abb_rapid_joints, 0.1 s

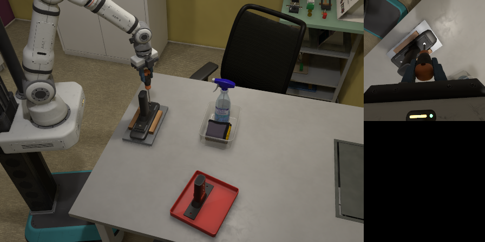R joints -18 16 121 0 43 -109, 470 132 233, 1 0 -100, 80 60 1, 31. Torso joints 508. Base. Camera 551 -1079 1199, 4 69 -72, 100 -7 -1
MoveAbsJ [-17.9,16.3,120.6,-0.2,42.7,-108.9], vmax, fine, tool0;
g_MoveTo 31.4;
Set_torso [507.6];
Set_base [0.0,0.0,0.0];

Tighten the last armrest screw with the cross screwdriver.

MoveAbsJ [-18.1,17.0,120.9,-0.2,41.9,-92.7], vmax, fine, tool0;
g_MoveTo 21.6;
